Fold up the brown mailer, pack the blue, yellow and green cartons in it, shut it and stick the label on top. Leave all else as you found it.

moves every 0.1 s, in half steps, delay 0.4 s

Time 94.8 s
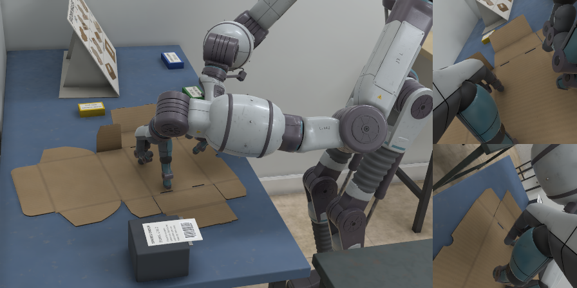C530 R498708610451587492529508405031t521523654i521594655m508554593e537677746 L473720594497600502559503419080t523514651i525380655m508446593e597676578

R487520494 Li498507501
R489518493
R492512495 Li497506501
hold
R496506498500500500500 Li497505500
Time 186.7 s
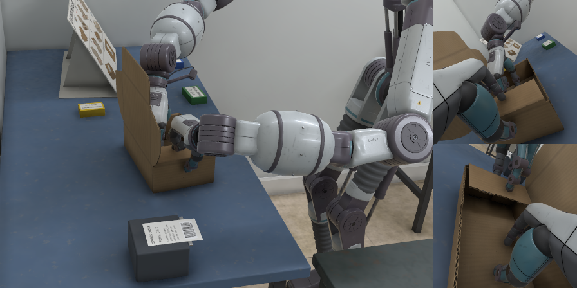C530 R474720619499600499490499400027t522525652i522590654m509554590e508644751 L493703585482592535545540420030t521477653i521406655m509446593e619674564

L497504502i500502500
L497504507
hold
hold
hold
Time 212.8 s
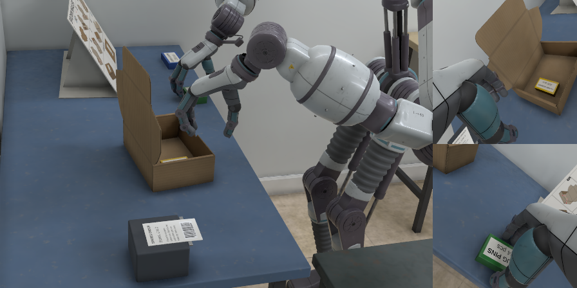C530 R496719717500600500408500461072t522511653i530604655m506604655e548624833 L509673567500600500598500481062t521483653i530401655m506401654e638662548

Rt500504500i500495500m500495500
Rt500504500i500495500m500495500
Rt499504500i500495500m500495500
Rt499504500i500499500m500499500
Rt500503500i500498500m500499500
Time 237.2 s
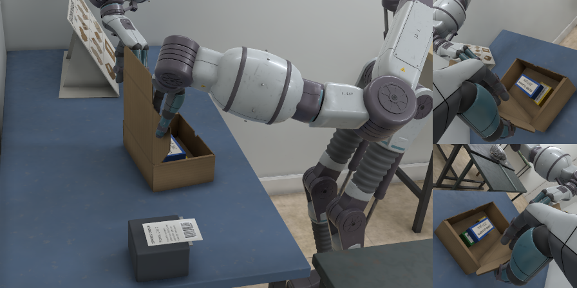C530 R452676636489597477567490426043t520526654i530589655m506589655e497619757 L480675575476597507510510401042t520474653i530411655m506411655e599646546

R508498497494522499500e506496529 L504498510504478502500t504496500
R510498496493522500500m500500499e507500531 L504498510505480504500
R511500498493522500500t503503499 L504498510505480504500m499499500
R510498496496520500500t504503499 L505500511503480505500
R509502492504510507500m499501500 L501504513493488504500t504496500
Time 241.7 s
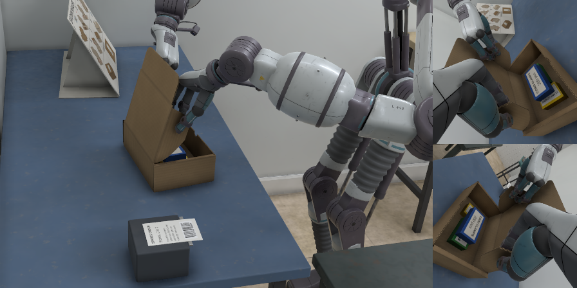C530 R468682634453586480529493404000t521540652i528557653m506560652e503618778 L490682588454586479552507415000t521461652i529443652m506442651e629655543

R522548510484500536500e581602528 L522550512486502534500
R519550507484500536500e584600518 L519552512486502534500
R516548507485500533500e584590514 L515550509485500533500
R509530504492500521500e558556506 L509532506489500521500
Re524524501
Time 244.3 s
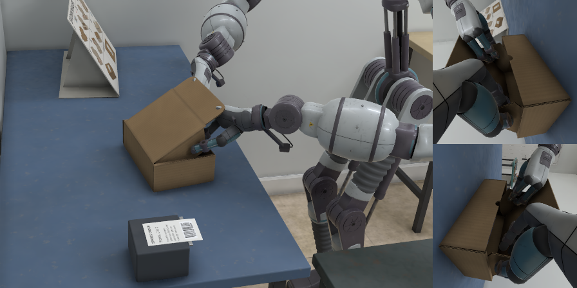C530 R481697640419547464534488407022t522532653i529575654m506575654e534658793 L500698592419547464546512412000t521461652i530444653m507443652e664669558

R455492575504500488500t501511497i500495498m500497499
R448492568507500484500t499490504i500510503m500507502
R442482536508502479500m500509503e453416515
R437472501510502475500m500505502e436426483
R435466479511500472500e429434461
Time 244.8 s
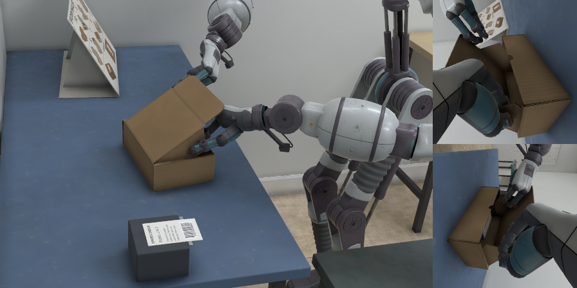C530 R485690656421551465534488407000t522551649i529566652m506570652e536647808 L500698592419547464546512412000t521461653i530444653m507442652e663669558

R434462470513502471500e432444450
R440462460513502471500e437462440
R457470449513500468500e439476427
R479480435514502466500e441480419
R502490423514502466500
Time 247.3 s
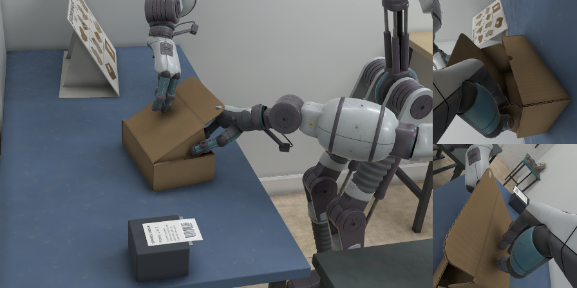C530 R475687625481598491525496403015t522541653i530575654m506576655e500623763 L500698592419547464546512412001t521464653i527443653m506442652e663669558

Ri500501500 L520486506t501510500i501477502m500480502
L540474511500498500500t501511501i502481501m500482502
L559462515t500510500i503486500m500484500
L567456513503496501500t500509500i502488500m499480500
L559464489511492498500t500509500i501489500m499479499
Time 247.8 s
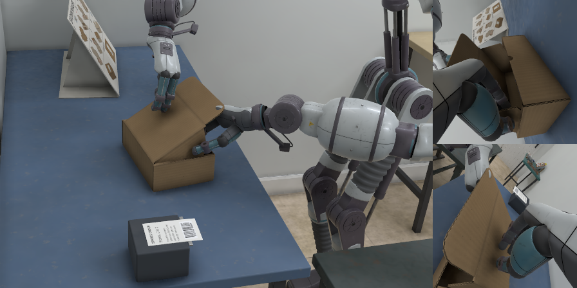C530 R475687625481598491524496403015t522540653i530575655m506576655e500623763 L500698593419547464546512412020t521470653i526429654m506430653e663669558

L546476464520488495500t500510500i501489500m499479499
L536484447525486491500t500510500i500489500m499483498e541472491
R501508502 L529490440528486492500t500511500i500489500m499485498
R505518509502498499500 L525492438528484492500t500511500i500489500m498488499
R509528515502496499500 L520488441528482492500t500511500i500489500m498490500
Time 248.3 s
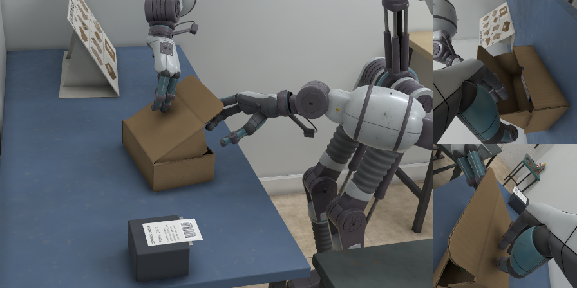C530 R475686625481598491524496403015t522540653i530576655m506576655e500623763 L516689593422550463550516415063t521485653i529406655m506398654e678666560

R514538519 L509486461525482491500t500511500i500489500m497490500
R515548521 L496480482524480490500t500510500i500490500m496489500
R511552526i502499500 L488478496524478490500t500508499i500491500m496488500
R503542528 L488482500523478488500m500501502
R499536529e509504518 L492482498521480489500t501500500m502508502
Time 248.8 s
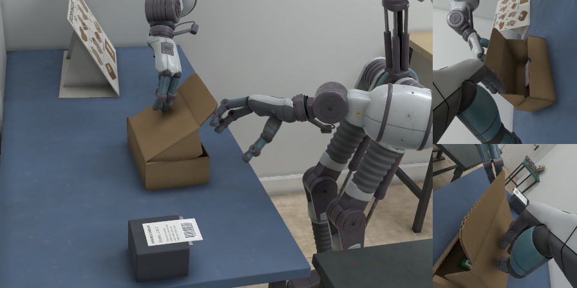C530 R476687626481598490526495403016t522540653i529577655m506576655e500624765 L524687579431565468563530428100t521503653i530388655m508378652e687656555

R498534527i500498499 L495482496521480489500t500498501m502509502
R497528521 L494482494521480489500
R496526517i499498499 L493484497521480489500t500498501e464540534
L491484496520480487500t500497501m500501500e461538529
L491486496520482487500e460530520
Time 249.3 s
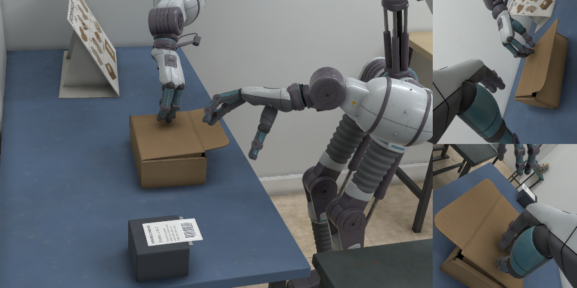C530 R478698633481598491526496403016t522540653i531577655m506576655e503628770 L523682577444578472577537448116t521512652i530377655m505374654e684667565

Rt501497501i500496500 L492490498512490493500t500498500
hold
Rt501496501 L497498499500500500500
Rt502496501i500496500
L493500504502498499500
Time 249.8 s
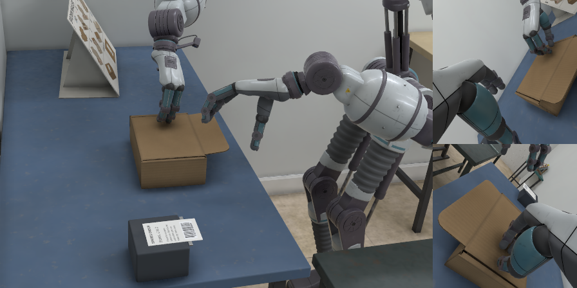C530 R478700635482598490526495404014t520542653i530578654m506576655e504629772 L522678577457588480588536470111t522508654i530377655m506377655e675677572

Rt502496501i500495499 L480504522506492494500
L468510539509484488500
L456512551511480484500
L453512557513478483500
L453512557513476480500
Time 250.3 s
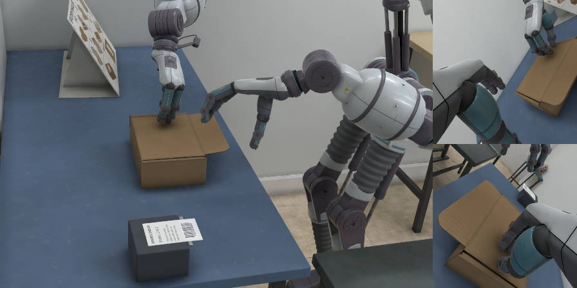C530 R478700635482598489526494404015t521541653i530576655m506576655e504629772 L522678577459589481589535472110t522507653i530377655m506377655e673678573

Ri500495498 L453512557513476480500
L451512558515478482500
Rt502496501 L454514559515478482500e404524566
L454516559515476482500
Rt502493502 L455522556515478482500
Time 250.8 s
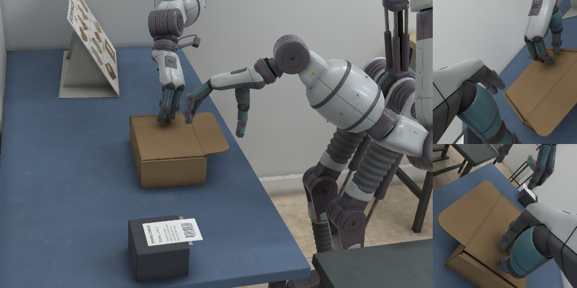C530 R478700634482598490526495404015t521541653i530576655m506576655e504629772 L511682592477596486597522494110t522507653i530377655m506377655e650690585

Ri501499500 L459538549511480484500
Rt502492502 L468554539509484488500e470502528
Ri500500501 L481556523505492492500e499500506
Rt501491502i500501501 L491546505e513502502
Rt501491502 L498528501e514504503
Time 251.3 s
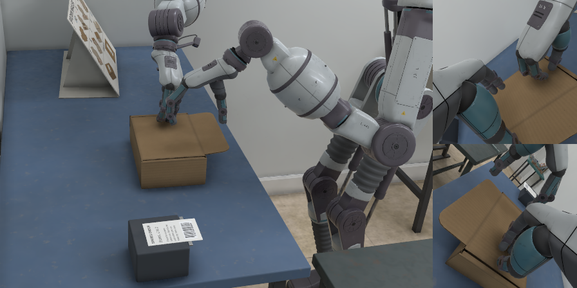C530 R478700635481598491526496403011t521543653i530573654m506576655e504628772 L500687608496600497598504517110t522507653i530377655m506377655e625696602

Rt501491502i500503501 Le507502500
Ri500504501
Rt501490502
Ri500505501
Rt501489502i500505501
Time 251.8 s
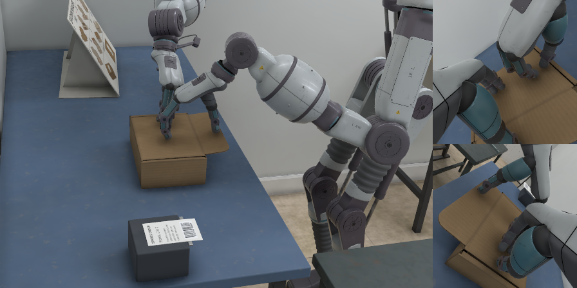C530 R478700635481598491526496404012t522542653i530572654m506576655e504628772 L497698612501600500597499523110t522507653i530377655m506377655e623696606

Ri500506501
Rt501488503i500506502 L494502499
Ri500506502
Rt501487503i500507502
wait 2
Rt501487502i501507502 Le500496481
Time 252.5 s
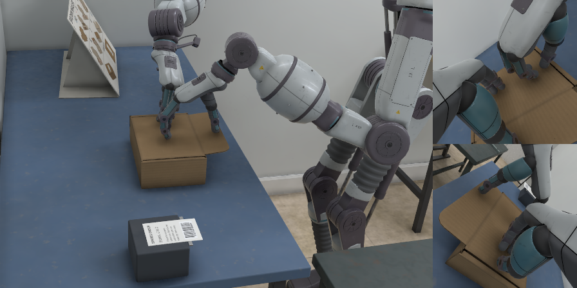C530 R478700635481598491526496404012t521542653i530573654m506576655e504628772 L497698612501600500597499523110t522507653i530377655m506377655e623696606

Le502484447
Rt501487502 Le502474423
Le501468417
Le499466418
Le496462420
Rt501490502i500507502 L497500499e495460423
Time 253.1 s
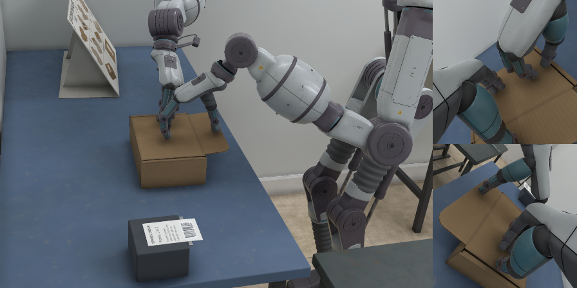C530 R477700635481598491526496404016t521539653i530575654m506576655e504628772 L497698613501600499597499523110t522507653i530377655m506377655e623695601

Rt502491502 Le493456427
Le492454430
Le488452432
Rt502492502 Le488450435
Rt502493502 Le487448440
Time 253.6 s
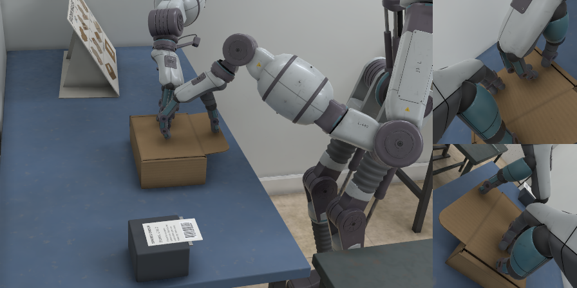C530 R477700635481598491526496404017t521538653i530575654m506576655e504628772 L497698613501600499597499523110t522507653i530377655m506377655e622685579

Le489458452
Rt502493502i500507502
hold
Rt502494502 L497502499
Rt502494501
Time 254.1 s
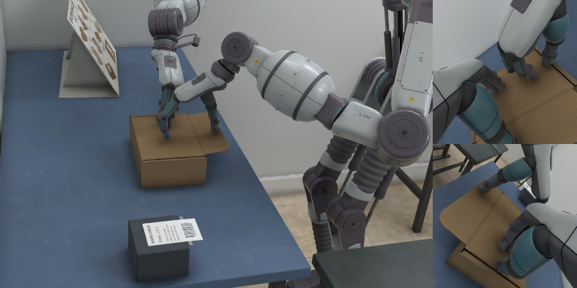C530 R477700635481598491526496404017t521539654i530576655m506576655e504628772 L497698612501600499597499523110t522507653i530377655m506377655e619672561

hold
R498520501 L499506498499498503500
R498512501t502495501i501506501 L505518497499498510500
R493502500502502499500 L508524497497500514500
R475484494503506493500 L506516499497500511500
R453474484504510488500i500503500 L504508500500500507500t499500500
R428482471505512485500t499504499i499496499 L503510501497500511500
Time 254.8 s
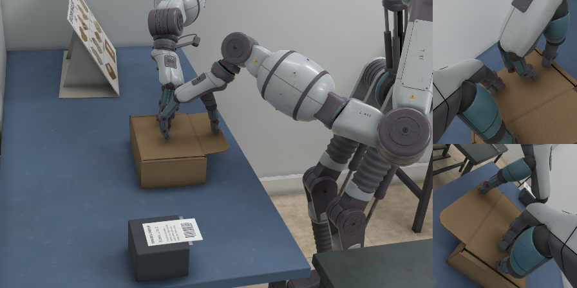C530 R477700635481598491526496404017t521539654i530576655m506576655e504628772 L497698612500600500597500523110t522507653i530377655m506377655e619670559

R413502466506514482500t498505499i499495499e481492427 L504516500494500518500
R407510463507516481500t498505498i500495499 L509520499494500520500
R408510461507516481500t499503499 L510520501495500522500
R421518452507518481500 L511524503496500524500
R442524440507518481500 L510524501494500525500e555512506
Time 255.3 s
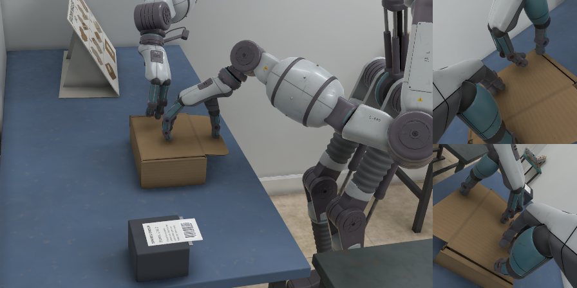C530 R468696633488599495520497402023t523535655i530580655m506576655e502626765 L498701612490599498597510523110t521507653i530377655m506377655e626671559

R478530422507518481500 L513522502493500530500
R511536415508516483500e508504394 L518522503492500536500
R529536421508514486500 L526522505492502536500
R532526438505512490500 L528518506491502531500
R536520466503508493500 L519518507494500528500
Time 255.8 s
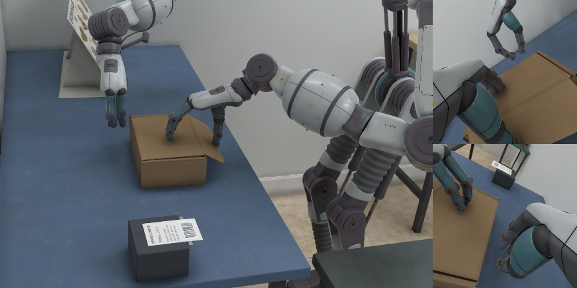C530 R447699621508600501504501400015t521540653i530576654m506576655e499627738 L499704613471596493593529523109t521507653i530377655m506377655e638674561

R531510490 L505514504496500524500
R517504504 L493506500496500517500t501497500
L485498498496500512500
L481490495
R501504497 L476482491500500500500t501497501
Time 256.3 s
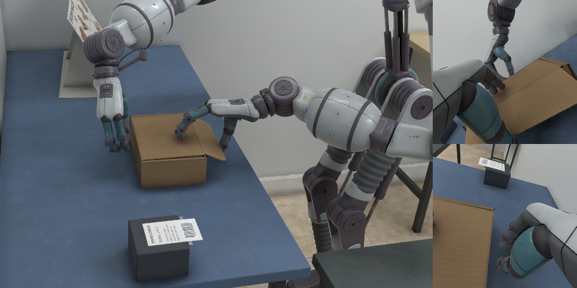C530 R454706603522597506493507401015t521540653i530576654m506576655e501629718 L504708613447584487581555520111t521509653i530377655m506377655e656679568

L465472489502500492500e451488474
Rt503499500 L459468487504498483500t500495502e431480460
L460464489508498474500t500495502
Rt504499501 L464464492509500469500
Rt505498501 L470470493507500470500t501493502
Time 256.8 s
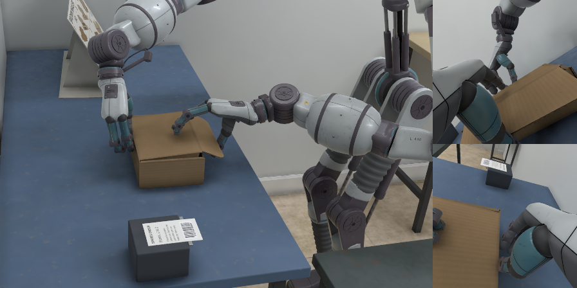C530 R456706603521598505493507401015t519541653i530576654m506576655e501629720 L500706613440578486576562518112t521510652i530377655m506377655e657681571

Rt506498501 L472480494505500471500t501495501
Rt507498501 L470492493505500471500t500493502i500506502m500504501
L461502491507500470500i500507502
Rt508498501 L456514490508500467500e417480495
L460520489508500467500t500494501e423482498
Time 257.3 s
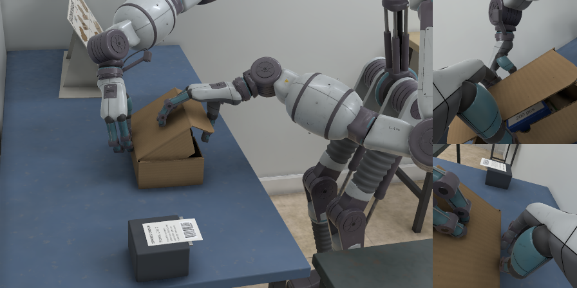C530 R456706603521598505493507401014t518541653i530576655m506576655e501629719 L493696611456589490587545521114t521509653i530375654m506374654e638675562

Rt507498501 L478518495506498475500e452490502
Rt506498501 L494512499
L502510499502500492500
Lt500496501i500509502m500506501
Rt506497501
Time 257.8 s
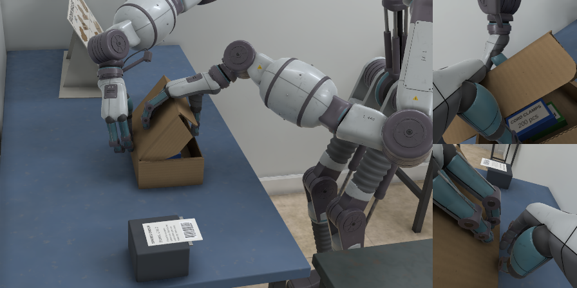C530 R456707604522598505493507401015t521541653i530576654m506576655e501629719 L484695609477597494594524522113t521506654i530373654m506373654e620670559

L498512501
L493514500503500486500t500497501
L491518501505500481500t501496501
L494520501503500479500t501494501i500509502m500506500
L498518501503500482500t501493501
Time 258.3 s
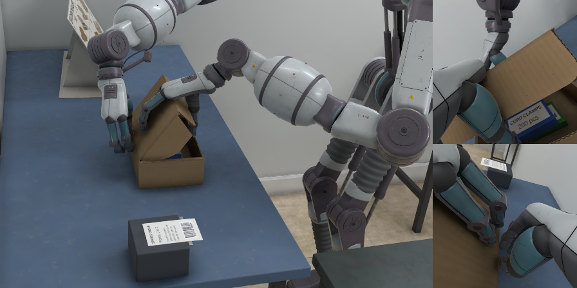C530 R456707604522598505493507401015t522541653i530576654m506576655e502629719 L483695608479598495595522523111t521505654i530374654m506374654e619670559

Lt500495501i500510502
Rt504498500 Lm500506501
L506514501
Rt503499500
hold
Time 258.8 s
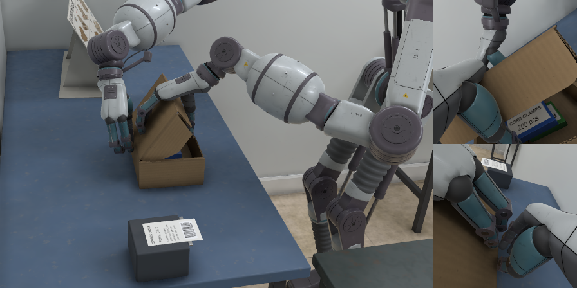C530 R456707603522597505493507401016t523540654i530576654m506576655e501629719 L482696608486599497596515523108t521503654i530375654m506375654e614669560

R494492509 Lt500498500i500505501m500503501
R477476528500498500500 Lt500501500i500499500m500499500
R468462548498498501500t502499500e485478540
R472456565498498501500t498500500e482474563 Lt500501500
R481456573498496501500t496501500 Li500502501m500501501
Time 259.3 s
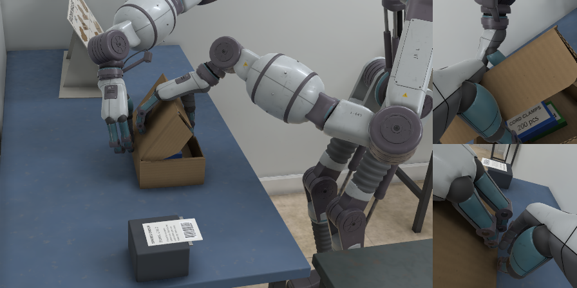C530 R456707603522597505493507401016t523540653i530576654m506576655e502630719 L482696608486599497596515523107t521503654i530375654m506375654e614669560

R487454574 Lt500500501i500501501
R502448564500496500500 Lt500503500i500499500m500498501
R527444551500496500500 Lt501506499
R549444538500496500500e496474573 Lt501506498
R558446530500496500500e499472567 Lt501505498m500501501
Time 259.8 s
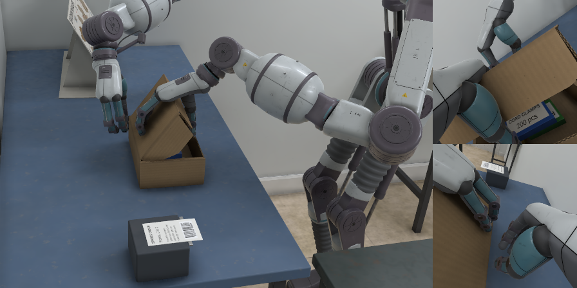C530 R450697617520598505495506400016t523539653i530576654m506576655e498625733 L482697609488599497596513523115t521506654i530371653m506371653e614669560

R559462523498498501500e501482556 L498504501t500503499i500501501m500502501
R552488515498498501500 L493506500
R540508511 L489510497
R522510505 L486508497i500502501m500502501
R513508502500500500500 L486506497t501497501
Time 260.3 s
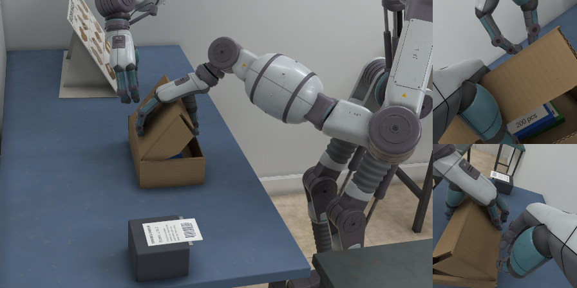C530 R458682630518598505498505400016t522540653i530576654m506576655e496618753 L482697609489599497597511523119t521515651i530369653m506368654e614669560

R513512502499500503500 L486504497t501496501i500501500m500501500
R515512502499500503500 L489504497t501495501m500500499
R519514505499500503500t502500500 L493502497i500499499
R517516504t501500500 Lt500496501
R513514502 Lt500496501i500495498
